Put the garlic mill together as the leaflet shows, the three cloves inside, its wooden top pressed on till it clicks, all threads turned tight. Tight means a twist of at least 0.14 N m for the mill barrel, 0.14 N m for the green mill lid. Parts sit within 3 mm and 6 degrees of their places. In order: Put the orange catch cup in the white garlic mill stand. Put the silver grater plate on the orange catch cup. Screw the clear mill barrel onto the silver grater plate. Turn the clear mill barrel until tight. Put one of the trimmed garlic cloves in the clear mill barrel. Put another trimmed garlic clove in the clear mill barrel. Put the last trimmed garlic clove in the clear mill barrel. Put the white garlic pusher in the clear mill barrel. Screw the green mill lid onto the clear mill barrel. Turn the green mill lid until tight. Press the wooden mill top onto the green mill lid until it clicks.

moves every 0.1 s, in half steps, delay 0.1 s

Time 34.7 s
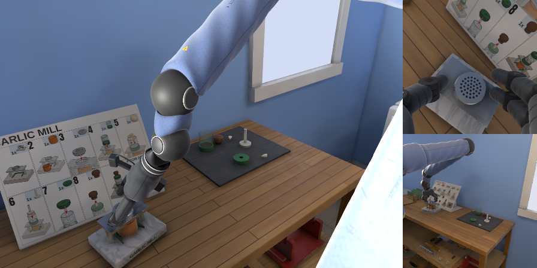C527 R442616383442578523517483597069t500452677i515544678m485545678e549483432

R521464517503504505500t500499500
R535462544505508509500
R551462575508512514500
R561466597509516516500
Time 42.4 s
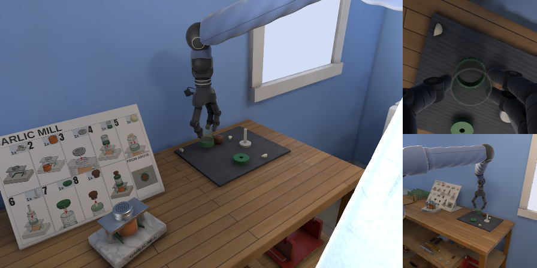C527 R495620496500600500560499580049t500464676i515535678m485535678e588492450

R485458459500498500500
R473448429
R464444404500496500500
R458446389
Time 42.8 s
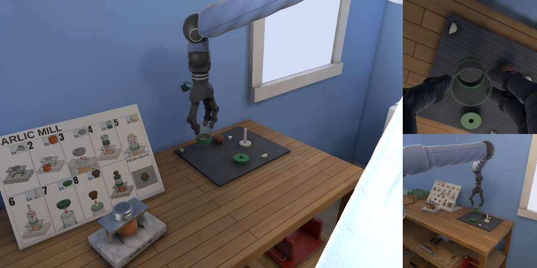C527 R491611485500600501559499581048t500464676i515535678m485535678e588485449

R456450383498496499500e475466486
R458458381498494499500
R456462383
R456470383498496501500
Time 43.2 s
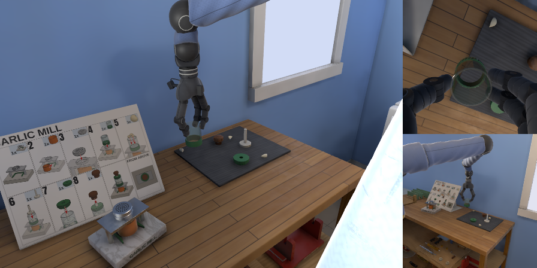C527 R483602461500600501556499583048t500464676i515535678m485535678e584478446

R456472381498494501500
R458476381
R455480380499496498500
R455482378498496499500
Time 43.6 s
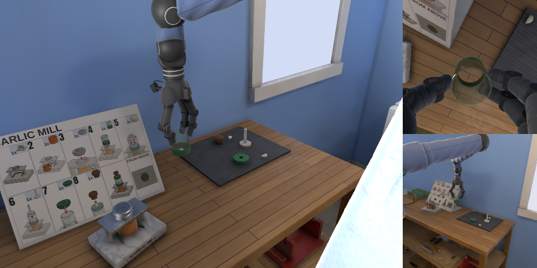C527 R472596433500600501553499585048t500464676i515535678m485535678e574475442

R455486378498494501500
R455492380498494501500
R455496380
R457502379500496500500
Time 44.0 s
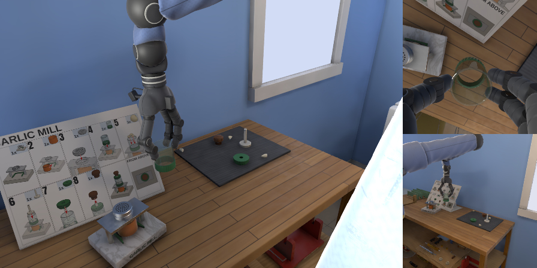C527 R464595411500600500550500587048t500464676i515535678m485535678e561475437

R456506381500494500500e427506462
R461508393
R467508407498496501500
R474508428
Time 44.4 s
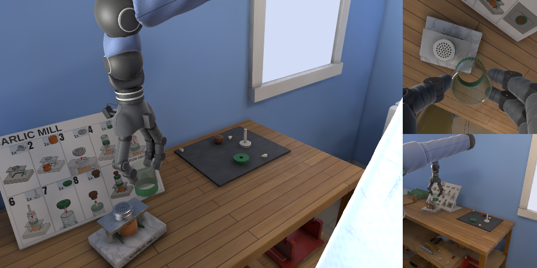C527 R455597388500600501548499588048t500464676i515535678m485535678e547476429

R482506449
R490502472
R497500490500500500500
hold
